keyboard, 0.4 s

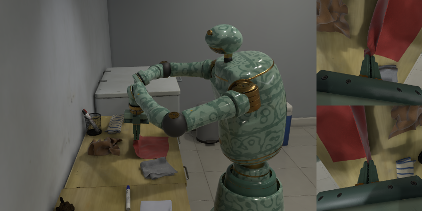R -111 629 1612, -8 100 1, -100 -8 0, 2. L -114 631 1405, -6 100 1, 100 6 0, 2. Base. Camera 1482, -1 33 94, 100 3 0

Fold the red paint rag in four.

R> d31 f8 s2 e1 j3 L> d26 f9 s3 e1 j3 x1
